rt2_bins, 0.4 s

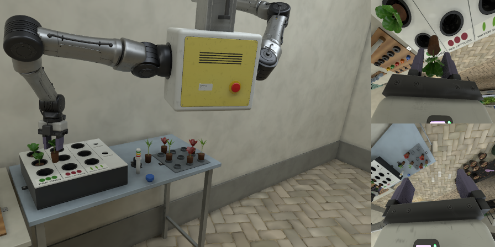R 545 -248 654, 0 0 -100, 0 -100 0, 94. L 153 571 205, -10 4 -99, -42 -91 1, 38. Base. Camera -1007 407 706, 90 -29 -33, -29 -96 7

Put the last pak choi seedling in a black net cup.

0 128 128 128 128 128 128 0 113 154 117 128 128 128 154 128 128 128
